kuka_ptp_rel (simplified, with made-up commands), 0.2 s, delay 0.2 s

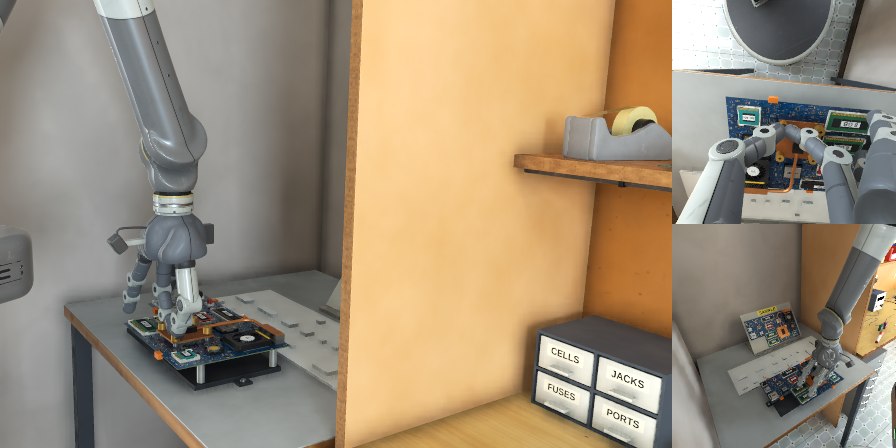R joints 20 20 -4 141 -2 22 -96, 369 -137 83, 1 0 -100, 46 89 0, 0, tips 0 -10 175, 30 111 167, 0 10 177, -30 113 166. Torso joints 779. Base. Camera -464 -777 437, 90 40 -18, 41 -91 4

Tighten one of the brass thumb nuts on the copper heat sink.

PTP_REL {A1 -5.75, A2 0.63, A3 -6.15, A4 -0.15, A5 6.85, A6 1.04, A7 16.37}
